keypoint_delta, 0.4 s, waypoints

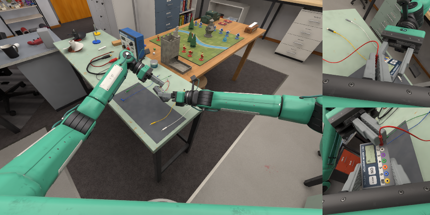R 10 484 509, -88 24 41, 47 61 64, 55. L 1 456 561, 83 48 -29, -11 -36 -92, 5. Camera 591, 0 75 66, 100 0 0

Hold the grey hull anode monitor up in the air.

R500500499506506507497494494 L501498500501502506500499496
